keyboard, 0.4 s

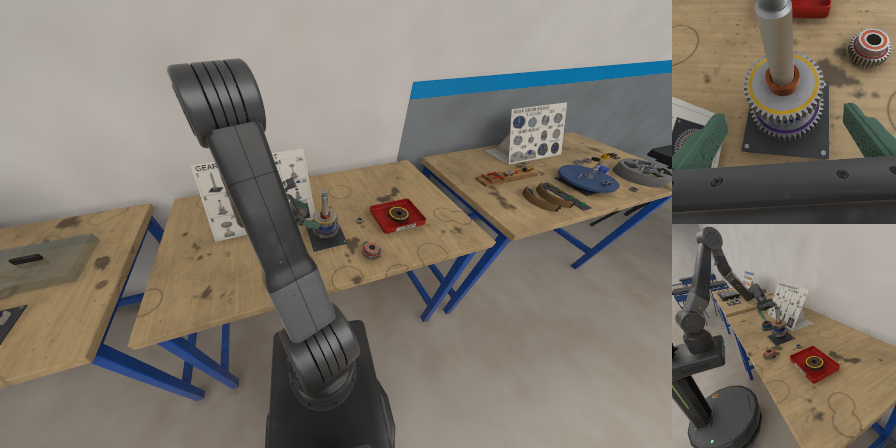R -95 551 604, 67 66 33, 44 0 -90, 110. Camera 688, 0 70 71, 100 0 0

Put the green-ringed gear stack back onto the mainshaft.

> a77 f24 s35 q1 x3
